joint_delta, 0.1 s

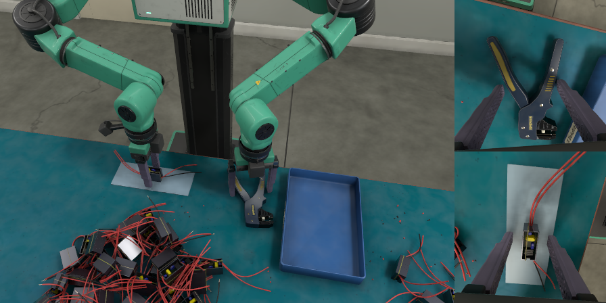R joints 74 22 -99 97 73 -77 -11, 439 -11 23, -1 0 -100, -100 0 1, 52. L joints 94 56 -123 110 82 -61 73, 442 239 20, -1 -1 -100, -31 95 0, 80. Torso joints 725. Camera 975 278 759, -65 -12 -75, -18 98 0

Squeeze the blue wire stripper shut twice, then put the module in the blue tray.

R500500499502495502503460 L500500500501499500501500
